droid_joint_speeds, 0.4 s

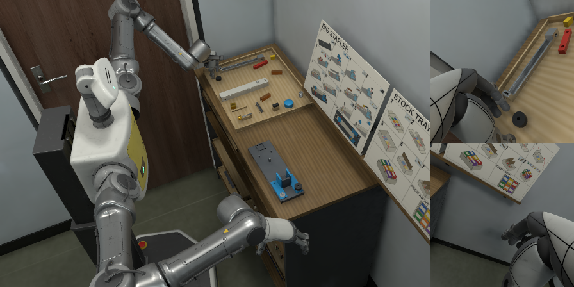R joints 48 104 -39 111 -91 59 -150, 532 -420 254, 0 0 -100, 100 -1 0, 104, tips 9 -10 133, 25 112 135, 7 113 135, -11 113 131. L joints 67 110 -107 128 42 -67 130, 410 634 66, 0 0 -100, -23 -97 0, 35, tips 14 -25 134, 26 -77 136, 7 -76 135, -11 -43 71. Torso joints 713. Base. Camera 442 -1109 1428, -4 69 -72, 99 -9 -13

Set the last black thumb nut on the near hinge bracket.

[0.00, 0.00, 0.00, 0.00, 0.00, 0.00, 0.00, 0.00, 0.000, 0.000, 0.000, 0.000, 0.000, 0.000, 0.000, 0.000, 0.000, 0.000, 0.000, 0.000, -0.03, -0.03, -0.01, -0.02, -0.02, 0.02, 0.05, 0.66, 0.000, 0.000, 0.000, 0.000, 0.000, 0.000, 0.000, 0.000, 0.000, 0.000, 0.000, 0.000, 0.000, 0.000, 0.000, 0.000]
